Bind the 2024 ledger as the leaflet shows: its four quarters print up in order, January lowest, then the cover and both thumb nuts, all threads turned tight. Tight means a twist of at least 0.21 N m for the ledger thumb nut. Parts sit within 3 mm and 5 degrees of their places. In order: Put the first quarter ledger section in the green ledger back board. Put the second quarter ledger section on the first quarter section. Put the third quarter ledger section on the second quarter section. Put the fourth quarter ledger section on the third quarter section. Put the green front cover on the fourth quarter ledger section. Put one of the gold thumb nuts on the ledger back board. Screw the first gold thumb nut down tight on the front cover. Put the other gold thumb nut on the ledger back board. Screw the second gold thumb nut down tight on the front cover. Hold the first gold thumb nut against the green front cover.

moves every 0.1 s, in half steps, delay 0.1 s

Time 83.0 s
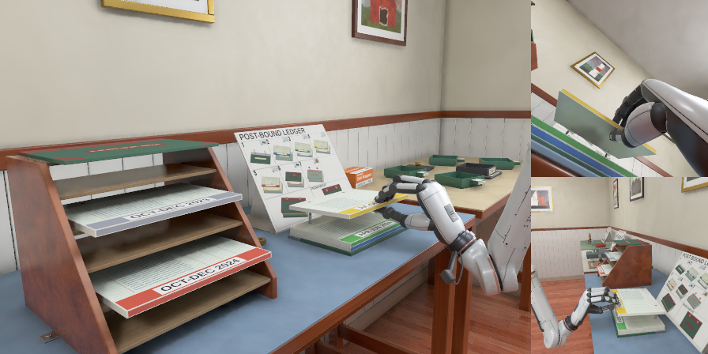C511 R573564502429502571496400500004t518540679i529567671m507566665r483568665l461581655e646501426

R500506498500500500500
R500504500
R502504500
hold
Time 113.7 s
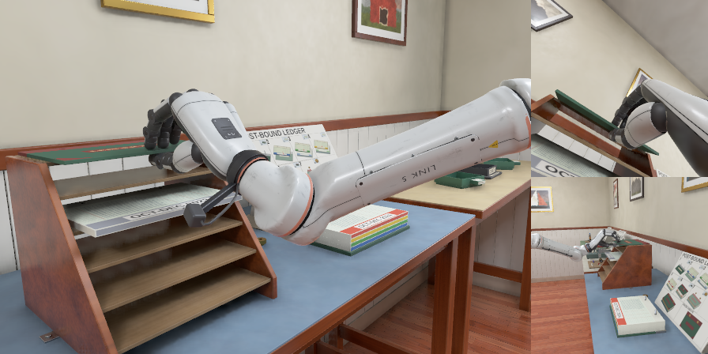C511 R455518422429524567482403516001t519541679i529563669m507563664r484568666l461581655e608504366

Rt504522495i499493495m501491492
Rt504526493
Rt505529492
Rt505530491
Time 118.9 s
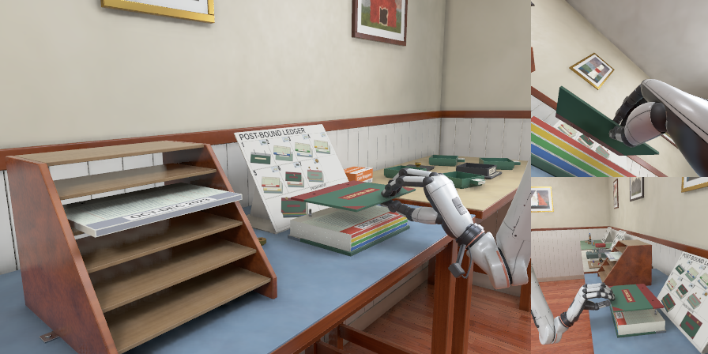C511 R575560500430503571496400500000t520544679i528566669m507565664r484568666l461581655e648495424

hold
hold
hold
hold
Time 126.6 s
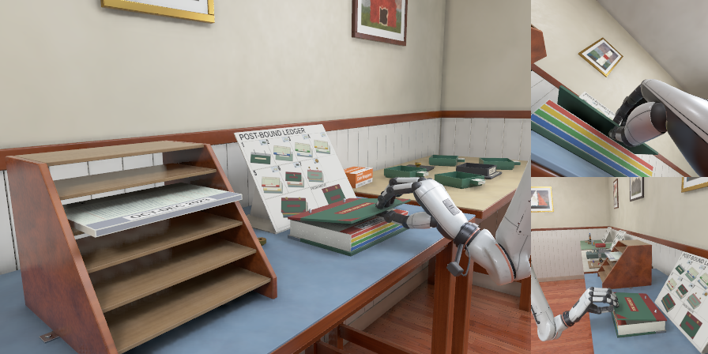C511 R573568502433520571484402512000t520544679i528565669m507565664r484568666l461581655e648492423

hold
hold
R502498498
hold
hold
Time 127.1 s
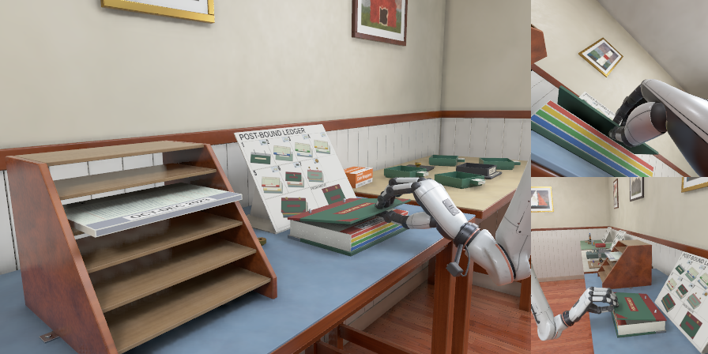C511 R573568502433520571484402512000t520544679i528565669m507565664r484568666l461581655e647492422

hold
hold
R500496496
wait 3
R502496498
hold
R500496500
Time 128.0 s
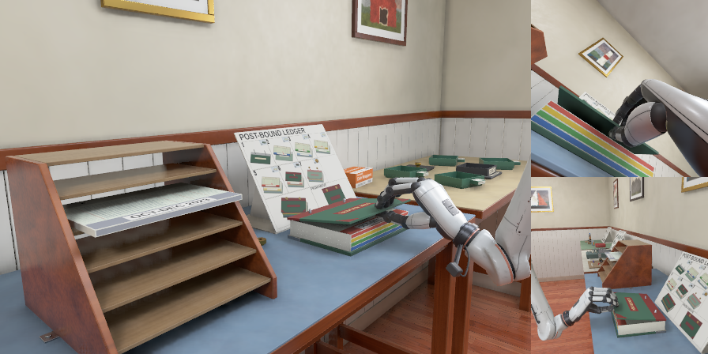C511 R572568501433520571484402512000t520544679i528565669m507565664r484568666l461581655e647492422

hold
R502498498
hold
R502498500500500500500t501509498i500493496m500492494
R500494502494500497500t500503500i500498499m500497498
R500492504490500495500t500500499i500501500m500501500l500501500
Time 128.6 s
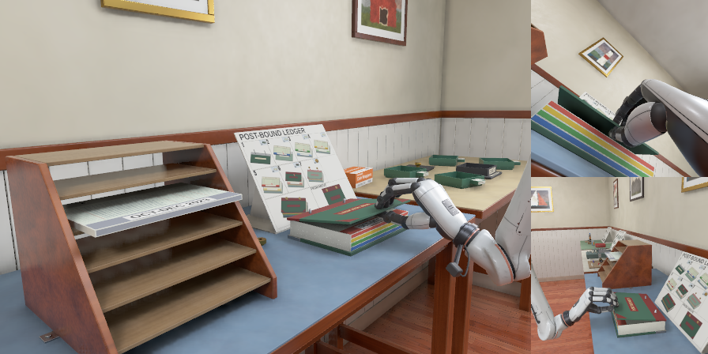C511 R572568502433520571484402512000t520544679i528565669m507565664r484568666l461581655e647492422

R500490504487500491500t500501500i500503501m500503501r500502500l500502500
R500492504483500490500t501500499i500503501m500504501r500503500l500503500
R509492493489500493500t500499500i500503501m500503501r500504500l500503500
R518496482494500495500t501496499i500509503m500508504r499509502l500507500
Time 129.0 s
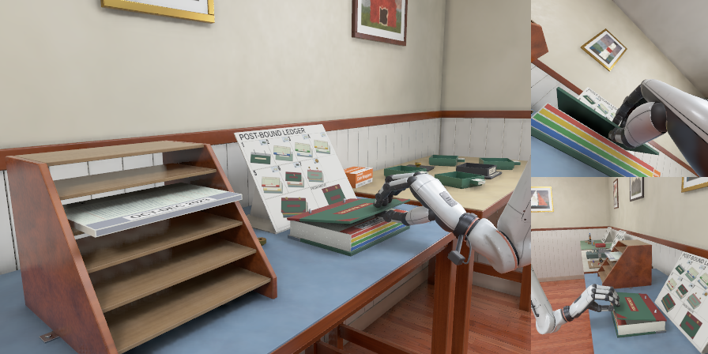C511 R572567502434531568478405522005t520541679i528567669m507567664r484569666l461582655e649485419

R527498474t501492498i501522506m499519509r499514504l500511500
R527496472t501490497i501526506m499525510r499521505l500512500
R531494469t501493497i501521505m499521508r500519504l500513500
R533488465t501498497r500514503l500508500
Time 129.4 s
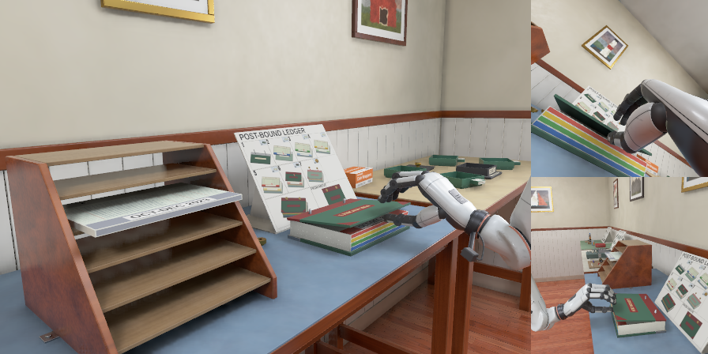C511 R577567497435534568476406524038t521531677i529591676m506589674r482588670l461595655e652480417

R542476458t501503500i501503501m500505502
R549462450t500504501
R549452450t500504502m500502501
R544450456
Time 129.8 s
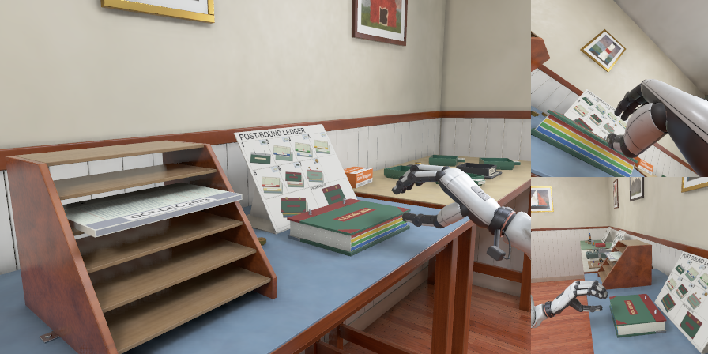C511 R585562489435534568476406524044t522532676i530597678m506597677r482598673l461601655e656473414

R531456469i500501500
R518466480
R509480489
hold
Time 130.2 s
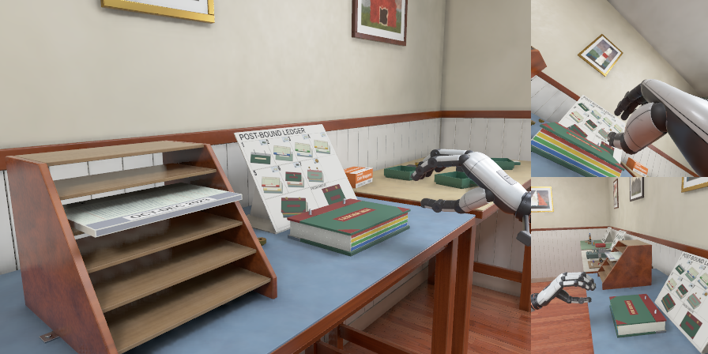C511 R592552481435534568476406524042t522534677i530598678m506598678r482598673l461601655e662463406

R502498500
hold
hold
hold
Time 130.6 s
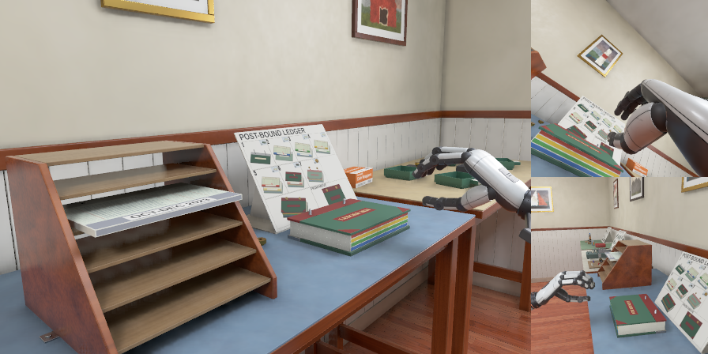C511 R593552481435534568476406524042t522534677i530598678m506598678r482598673l461601655e662463407

Rt500499500i500502501m500501500
Rt499488502i501514503m500508502r500493497l500499500
Rt499471502i502527503m501525503r501470478l504481493
Rt500460500i503541500m502533503r503461453l509458471
Rt501467498i503536496m503535500r504468434l509457446
Rt501477496m502528497r502489446l504476441
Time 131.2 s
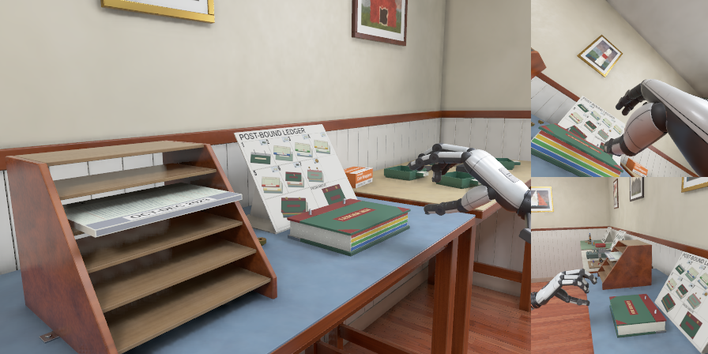C511 R593552481435534568476406524095t521508679i532627681m507621681r484568649l466579645e662464407

Rt500489497r500498475l500495462
Rr500499494l500501487
Rr500500497l501500497
Rt500502501i500503499r500502496l501501497
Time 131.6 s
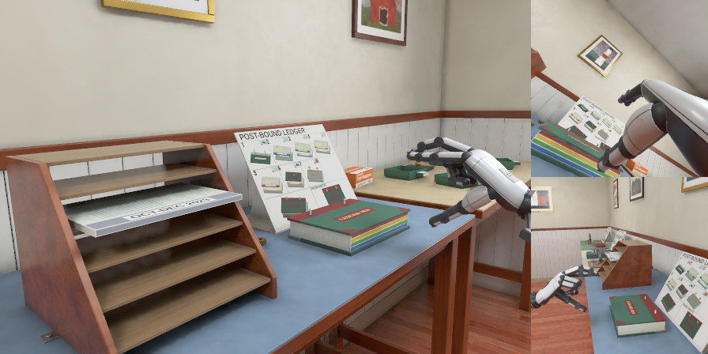C511 R593552481435534568476406524136t521485675i533643679m509649678r486555598l469555588e662464407

R507494509498504498500t500511502i500498500m500494500
R514490523499512494500t500517502i500492500m500489500
R526486543497520488500i501494499m500488500
R539482560494528481500t500509500m500488500
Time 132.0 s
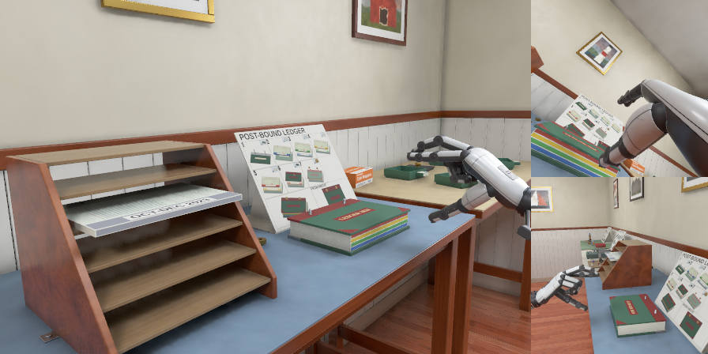C511 R595551485440537571475407527119t521498677i533636680m509641678r486557594l470556585e664461404

R550484571488534475500t500509499i500495498m500488500
R555492572483536468500t500509499i500491499m500488500
R552504561477534464500t500510500i500489500m500488500
R544512544472526461500t500511500i500488500m500488500
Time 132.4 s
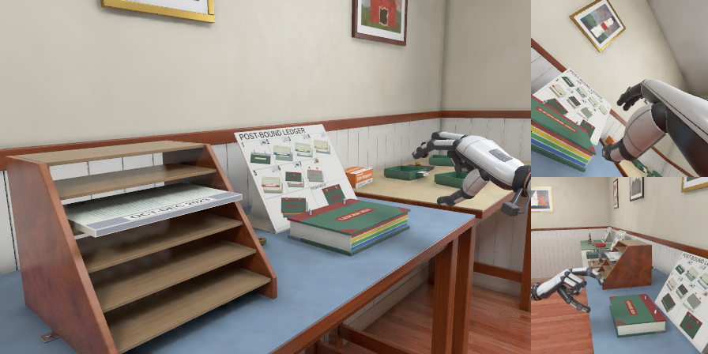C511 R606551501467553578465416543096t521510676i534628678m509626678r486557594l470556585e670453394

R534518527468518459500t500511500i500487500m500488500
R521524508466508461500t500509500i500488500m500488500
R509528495463500462500t500509500i500488500m500488500
R494528481461492464500t500509500i500488500m500488500
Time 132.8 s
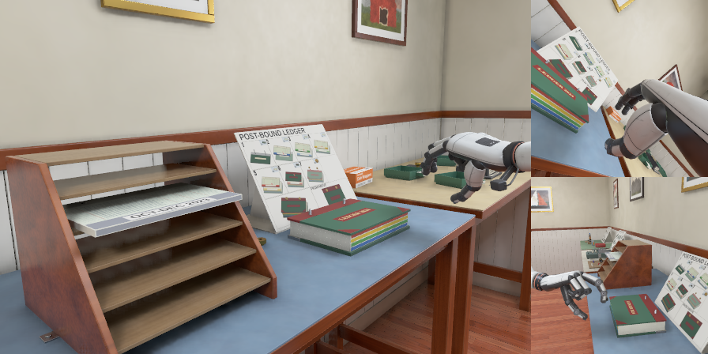C511 R614557506491574567452438562071t521521677i534614678m509612678r486557594l470556585e674449388

R479524468461482466500t500509500i500489500m500495500
R468518459464476473500t500502500i500495500m500496500
R462510456468472481500t500503500i500497500
R462508456469472485500t500500499
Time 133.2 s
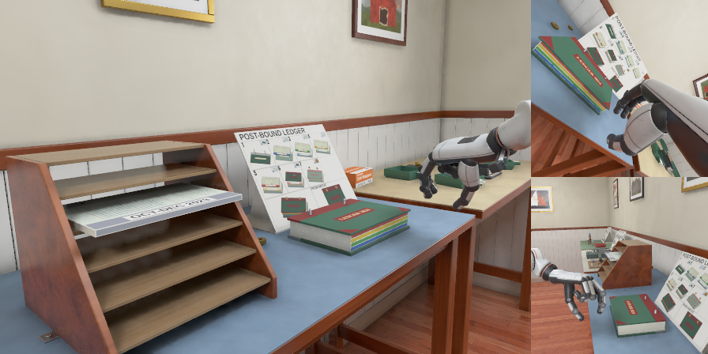C511 R610564499506590543433471568050t521530677i534601678m509602678r486557594l470556585e675448384

R466502461475474488500t500507499i500496500m500497499r500500498l500500498
R461496462478474494500t500502500i500499500m500499500r500500499l500499500
R459492464482474496500t500504500i500498500m500497500r500500499l500500499
R459494462480472496500t500499500i500502500m500501500r500500501l500500501
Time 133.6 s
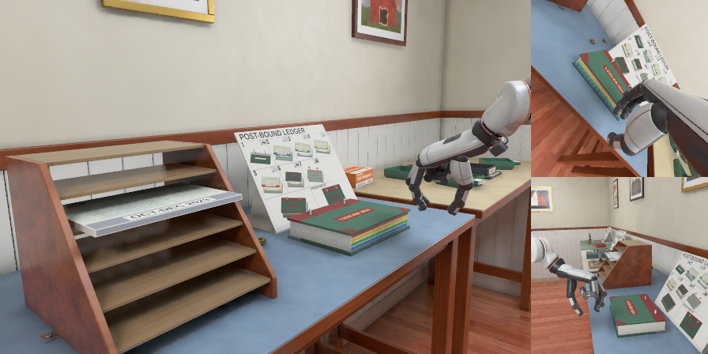C511 R603565489508596527418491556043t521534676i534598678m509599678r486557593l470556584e674448385

R449490449476464498500t500499500
R435484440472454499500
R433478439474452504500l501500500
R445480447477460506500
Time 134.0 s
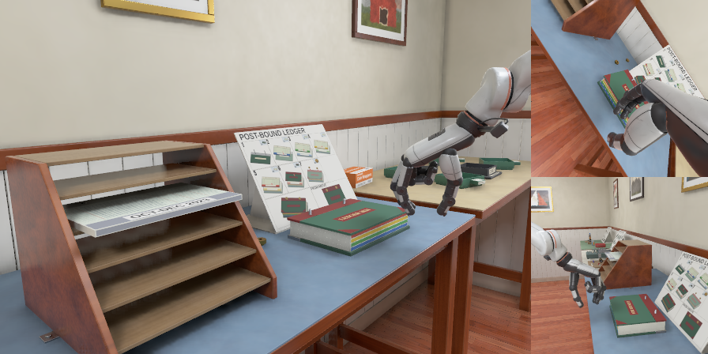C511 R591563478506599513405501532045t521533676i534600678m509600678r486557594l469556585e671450389

R462484460483470506500
R476488476487480505500
R491496489
hold
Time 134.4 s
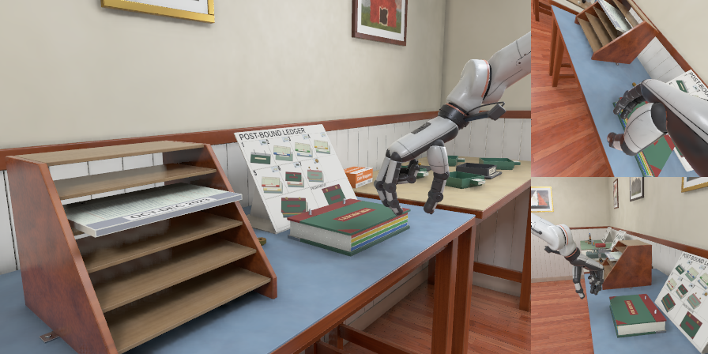C511 R581560468501600502400501508046t521533676i534600678m509600678r486557594l470556585e667453393

R502500500498500502500
hold
hold
hold
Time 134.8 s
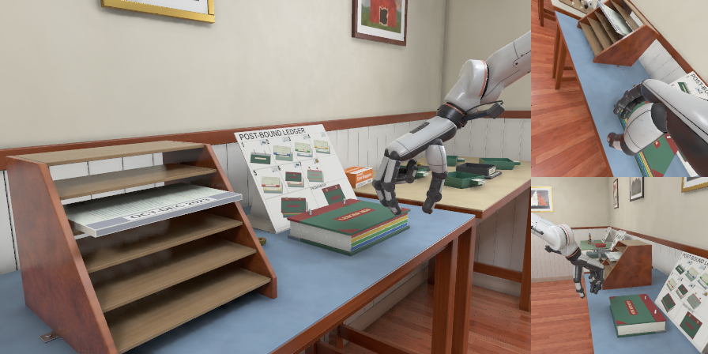C511 R580560468500600500400500507046t521533676i534600678m509600678r486557594l470556585e667453393

hold
R504500500
hold
R502500500
hold
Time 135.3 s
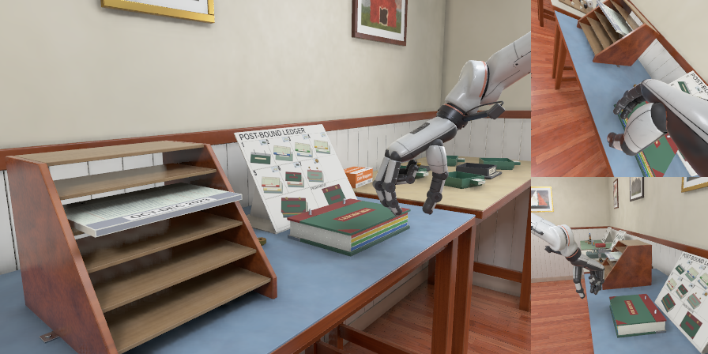C511 R580560468500600500400500507046t521533676i534600678m509600678r486557594l470556585e667454394

hold
hold
B503502500
B510506500
B520512500
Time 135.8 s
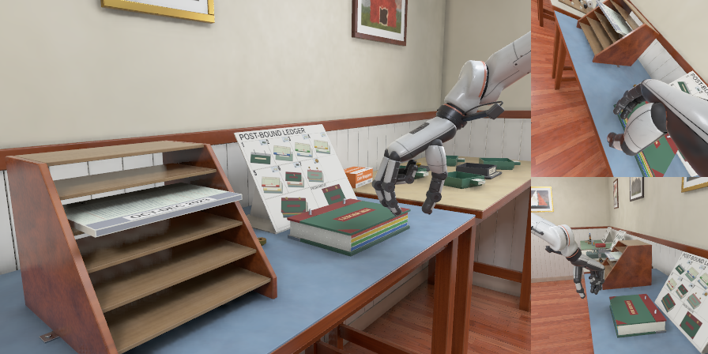C511 R580560469500600500400500507046t521533676i534600678m509600678r486557594l470556585e667454394

B529518500
B537523500
B543526501
B548530501
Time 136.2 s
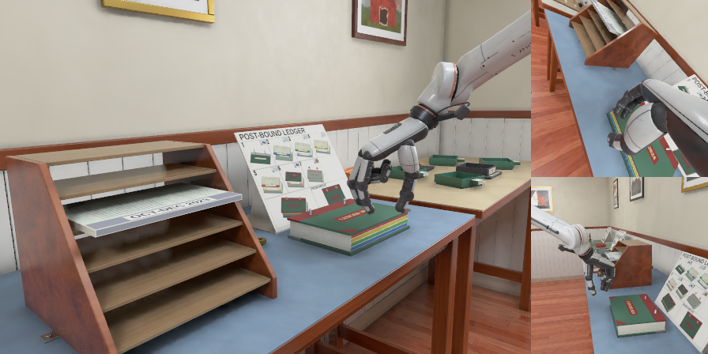C511 R561560474500600500400500507046t521533676i534600678m509600678r486557594l470556585e648454400

B553533500
B556534500
B557534501
B557535501
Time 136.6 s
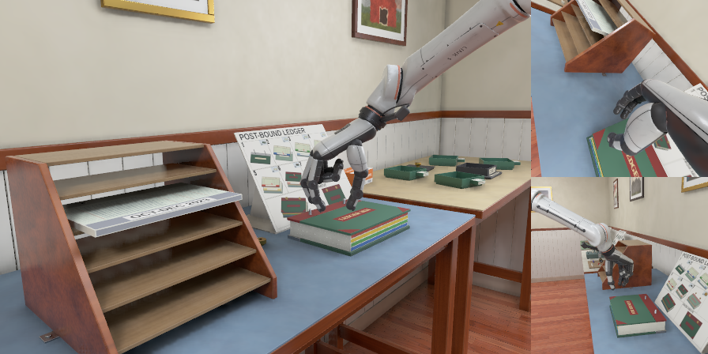C511 R534560483500600500400500507046t521533676i534600678m509600678r486557594l470556585e621454408

B554533500
B550531500
B545528500
B539524500
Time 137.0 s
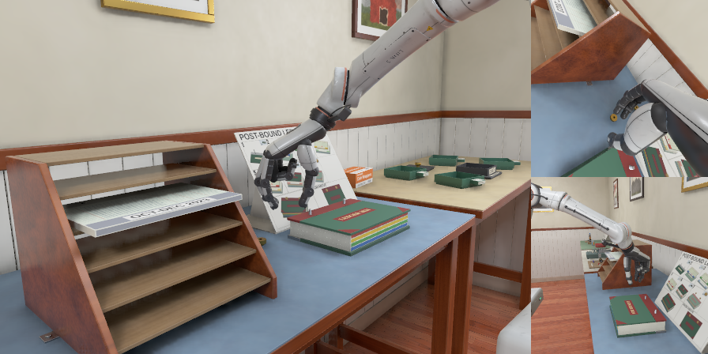C511 R512560489500600500400500506046t521533676i534600678m509600678r486557594l470556585e602454414

B531519501
B523514501
B513508500
hold
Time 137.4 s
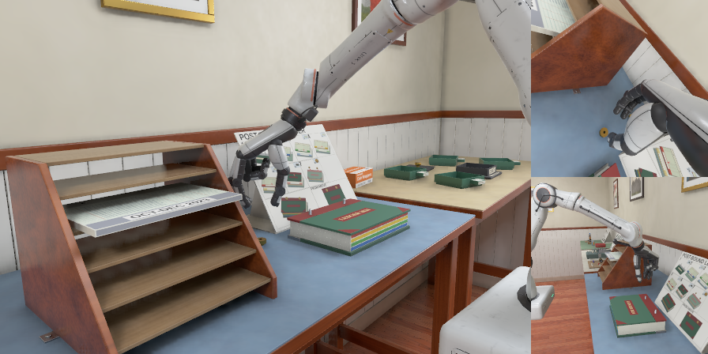C511 R497560493501600500400501506046t521533676i534600678m509600678r486557594l470556585e585453419

hold
hold
hold
hold
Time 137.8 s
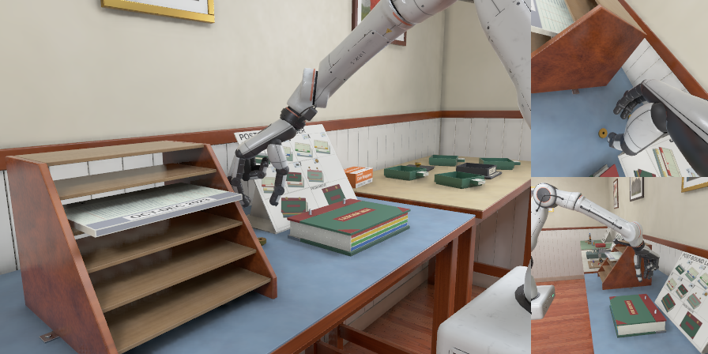C511 R498560493500600500400500506046t521533676i534600678m509600678r486557594l470556585e585453419

hold
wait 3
R502518500
R504538502t500507499i500496499m500497499r500500499l500500499
R504556504t500501500i500498500m500498500r499500500l500499500
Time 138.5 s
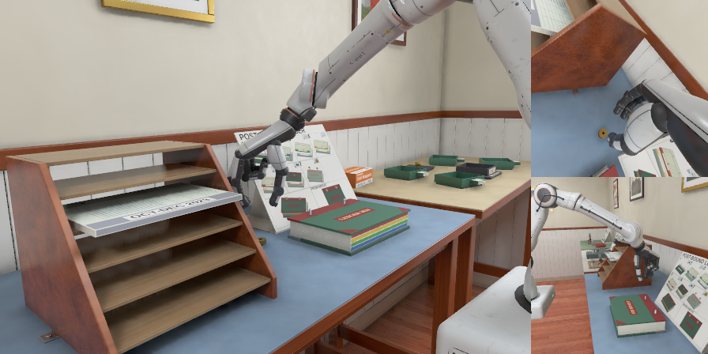C511 R497561494500600500400500506046t521533676i534600678m509600678r486557594l470556585e584454419

R504560504t500505500i500498500m500498500r500500499l500500499
R504564502t501513498i499494499m500494499r500501497l500501497
R504560504t500501500i500499500m500499500r501500500l501500500
R504548502t501507498i500495499m500495499r500500498l501500499
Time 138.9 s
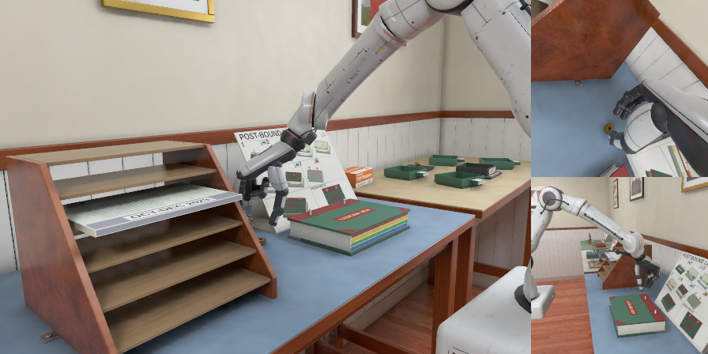C511 R498574495500600500400500506036t522540676i533596678m509597677r486557592l469556583e581458424

R502532500t499492502i501503501m500503501r500500502l500500502
R502522498l500500501
R502518500
R502512500t500497500i500501500
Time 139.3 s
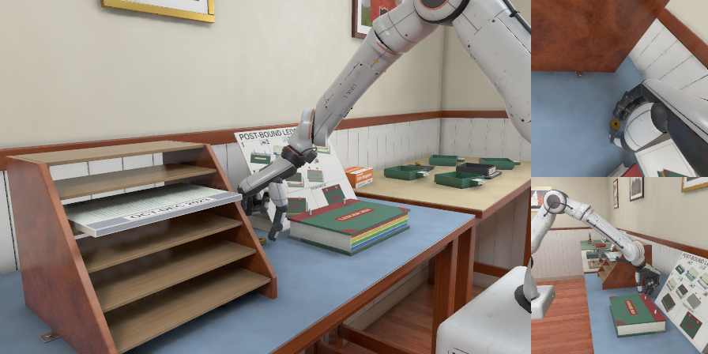C511 R498583495500600500400500506036t521539676i534596678m509596677r486557593l469556584e579461428

R500506498
hold
hold
R502504498
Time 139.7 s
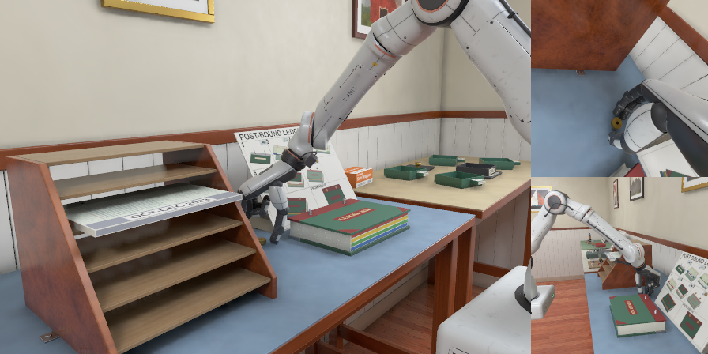C511 R498585495500600500400500506040t521536676i534597678m509597678r486557593l470555584e579461428

hold
Rt500502500i500498500m500498500
Rt500504500i500496500m500496500
R502502498m500495500
Rt500504500i500495500m500496500
R500500498t500505500i500496500m500496500
Ri500496500m500496500
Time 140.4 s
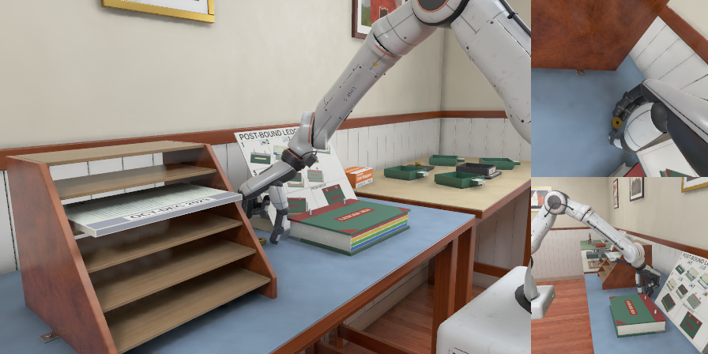C511 R498585495500600500400500507034t521537677i534592678m509592678r486557593l470555584e579461428

Rt500505500i500495500m500495500
Rt500505500i500495500m500495500
Rt500506500i500495500m500495500
Rt500506500i500495500m500495500
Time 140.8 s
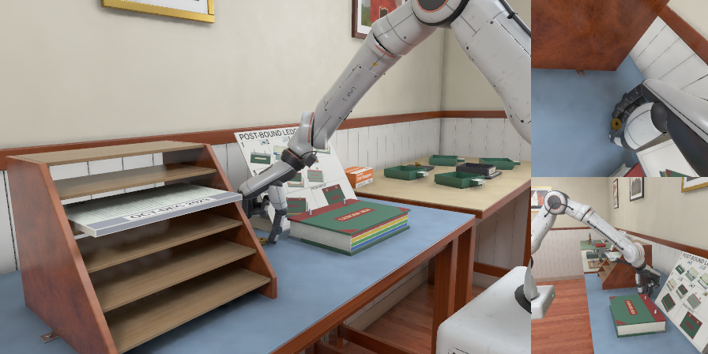C511 R498584495500600500400500506025t521541677i534587678m509587678r486557593l470555584e579461428

Rt500503499i499499500m500499500
Rt501509498i499498499m500498499r500500499l501500499
Rt501514496i499495498m500496497r500500496l501500496
R502502498t502518495i499493497m500494496
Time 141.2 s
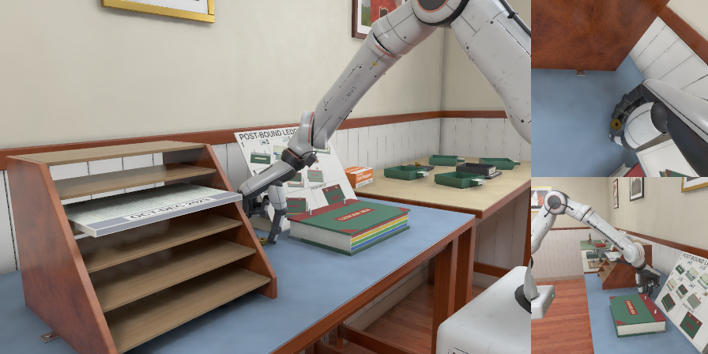C511 R498584495500600500400500506022t521542677i534585678m509585678r486557593l470555584e579461428

Rt501516496m500494497r500500496l501501496
R502500498t501516496i498492498m500493498r500500496l501501496
R500488498r500500496
R500474498r500501496l500501497
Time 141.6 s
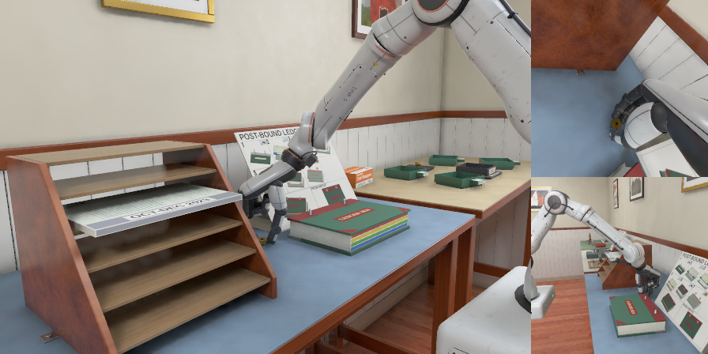C511 R498584495500600500400500506020t522544677i534585678m509585677r486557588l470556579e579461428

R500454498m500492497r500501496l500501497
R504440500500498500500
R514428505500492500500r499501496l500501497
R529428515500484500500
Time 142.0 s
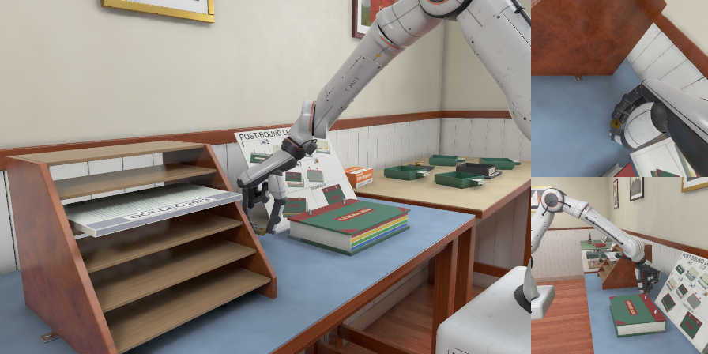C511 R498576495500600500400500506020t522544677i534585678m509585678r487558583l470558575e581458425

R555444529498472500500
R576464543498462500500r500502498l500501499
R586476548498456498500
R586478546498456498500
